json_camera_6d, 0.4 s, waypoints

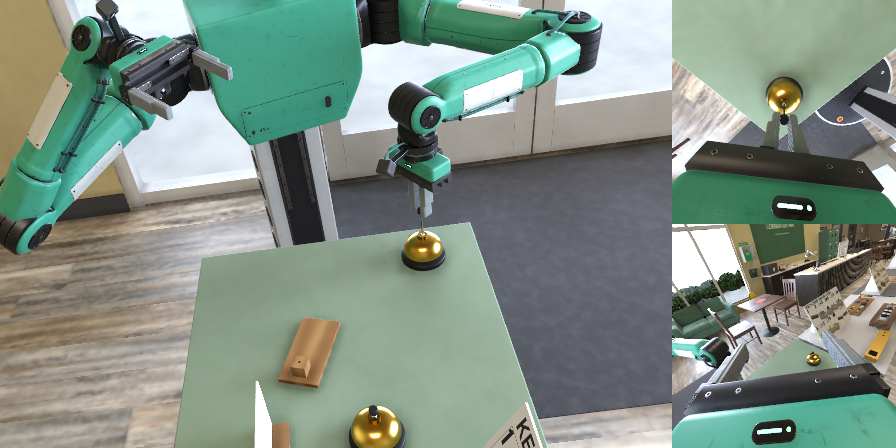R -203 -193 949, 80 44 -42, -61 58 -55, 110. L 157 -31 1210, 13 77 63, -62 -43 65, 13. Camera 878, -12 -77 -63
{"right": {"position": [-0.203, -0.193, 0.949], "rotation": [0.001, -0.687, -0.727, -0.606, 0.578, -0.547], "gripper": 0.110}, "left": {"position": [0.157, -0.031, 1.210], "rotation": [-0.772, 0.473, -0.425, -0.624, -0.431, 0.652], "gripper": 0.013}}

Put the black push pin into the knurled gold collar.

{"right": {"position": [-0.203, -0.193, 0.949], "rotation": [0.001, -0.686, -0.727, -0.606, 0.578, -0.547], "gripper": 0.110}, "left": {"position": [0.158, -0.023, 1.216], "rotation": [-0.772, 0.473, -0.425, -0.623, -0.431, 0.652], "gripper": 0.007}}
